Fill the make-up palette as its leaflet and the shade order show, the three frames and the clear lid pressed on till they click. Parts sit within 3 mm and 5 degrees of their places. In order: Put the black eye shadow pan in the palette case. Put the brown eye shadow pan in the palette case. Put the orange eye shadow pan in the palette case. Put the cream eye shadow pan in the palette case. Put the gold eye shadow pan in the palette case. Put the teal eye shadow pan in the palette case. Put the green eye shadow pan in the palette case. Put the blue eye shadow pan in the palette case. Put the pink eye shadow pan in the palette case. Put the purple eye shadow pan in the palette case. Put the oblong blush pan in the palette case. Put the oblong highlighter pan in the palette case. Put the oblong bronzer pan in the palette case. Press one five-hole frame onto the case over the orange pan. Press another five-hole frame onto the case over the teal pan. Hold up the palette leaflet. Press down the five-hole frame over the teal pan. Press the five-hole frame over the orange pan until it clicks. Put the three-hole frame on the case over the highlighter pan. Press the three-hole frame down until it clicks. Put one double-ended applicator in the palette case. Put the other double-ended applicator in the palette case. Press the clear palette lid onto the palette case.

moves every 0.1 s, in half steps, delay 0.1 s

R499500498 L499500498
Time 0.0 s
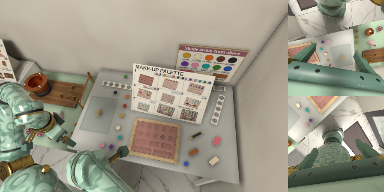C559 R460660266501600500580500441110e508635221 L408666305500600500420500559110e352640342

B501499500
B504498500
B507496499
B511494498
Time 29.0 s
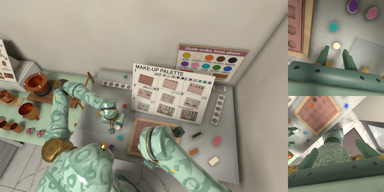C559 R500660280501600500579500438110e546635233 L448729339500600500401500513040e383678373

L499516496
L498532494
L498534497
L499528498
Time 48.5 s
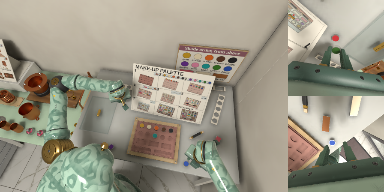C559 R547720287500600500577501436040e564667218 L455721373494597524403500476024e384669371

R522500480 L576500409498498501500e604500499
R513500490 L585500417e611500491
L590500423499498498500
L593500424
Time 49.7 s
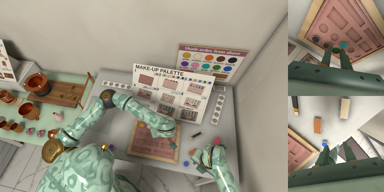C559 R551720283500600500576500436040e564668212 L509725324492597523404499471024e448670350

L512526493
L503514500
L500504500
hold
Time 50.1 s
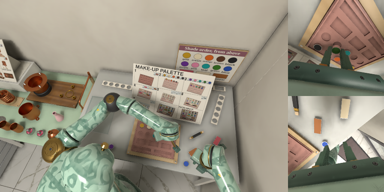C559 R551720283500600500577500436040e564668212 L511729323493597523404500471024e451674347

hold
L499504498
L498508497
L498512497
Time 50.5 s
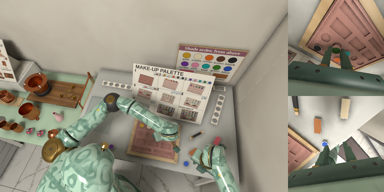C559 R551720283500600500577500436040e564668212 L511730323493597523404500471024e452674347

L499514498
L499512498
L499508498
L499506498
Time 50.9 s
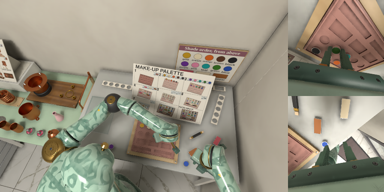C559 R551720283500600500577500436040e564668212 L511733323493597523404500471024e452676347

L499504498500500500510
L500502500500500500505
R496500501502500499500 L500498500
R481506505503496498500 L498484497
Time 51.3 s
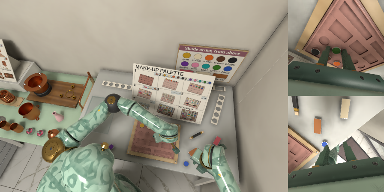C559 R551720283500600500576500436040e564668212 L511733323493597523404500471029e452677347

R466514512506492495500 L492466496496500498500
R450524517509490493500 L468452498489500496500
R442532520512488493500 L439448500483500495500
R458532518511490494500 L415458506481500495500e426504564
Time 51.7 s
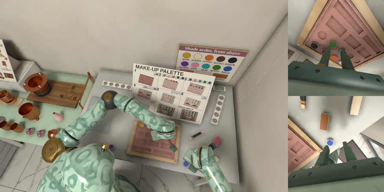C559 R541725287505600507581500441040e565670215 L505725322496599516404500471029e445673353

R479526509506494495500 L406472511481500495500e415518567
R492514503 L415486512483500495500
L431492509486500498500
L451494506490500500500
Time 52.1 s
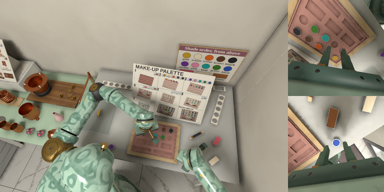C559 R539729288507599510583500444040e565671217 L488721324500600504404501471029e431676363

L467494503494498499500
hold
L494500499498500501500
hold
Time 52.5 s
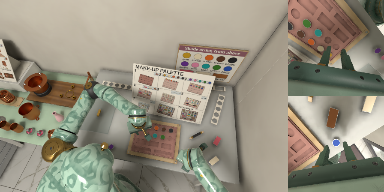C559 R539729288507599510583500444040e565672217 L483720325501600500404501471029e424677367

hold
R500516500 L500498500
R501534502
R501536502
